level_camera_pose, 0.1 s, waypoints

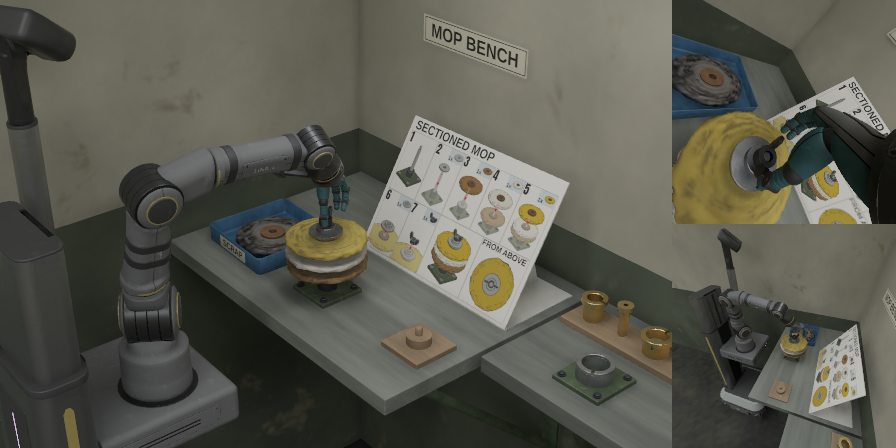R -23 1010 1899, 0 100 0, 38 0 93, 64, tips 11 -1 104, 18 76 105, 3 75 105. Base. Camera 1180, -1 48 88, 100 2 0
R494752725500600500538500593064t500500500i500500500m500500500 B500500500

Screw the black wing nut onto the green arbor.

R494752725500600500539500592064t504501500m500500499
